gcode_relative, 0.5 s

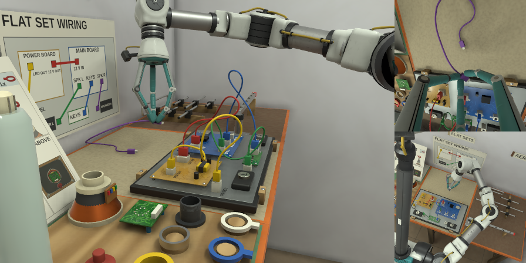R 684 -36 840, -13 25 -96, -48 -86 -16, 8, tips 0 -7 199, 15 7 202, -6 4 200. Base. Camera 315 671 1042, 32 -90 -29, -94 -34 1

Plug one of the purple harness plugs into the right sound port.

G91 G1 X-57.3 Y-51.8 Z12.5 A20.5 B-12.5 C12.0 S0.0
